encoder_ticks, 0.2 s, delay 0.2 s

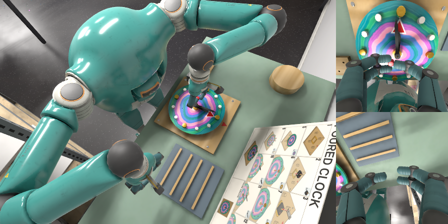R joints 102 87 -51 128 -70 99 -21, 388 -238 975, 1 1 -100, -1 -100 -1, 20, tips 0 -19 129, 12 18 131, -12 17 130. L joints 109 53 -57 134 -77 99 26, 326 75 933, 0 -1 -100, 17 -99 1, 2, tips 0 11 129, 12 -9 131, -12 -6 130. Torso joints 387. Base. Camera 531 -219 1594, -35 25 -90, 74 67 -10
3214,3040,1470,3506,1254,3172,1812,20,0,-19,129,12,18,131,-12,17,130,3288,2651,1402,3572,1171,3178,2346,2,0,11,129,12,-9,131,-12,-6,130,387,0,0,2048

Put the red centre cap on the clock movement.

3214,3040,1470,3506,1254,3172,1812,20,0,-20,130,12,18,131,-12,17,130,3285,2628,1388,3555,1145,3173,2346,0,0,9,128,12,-5,129,-12,-5,129,387,0,0,2048
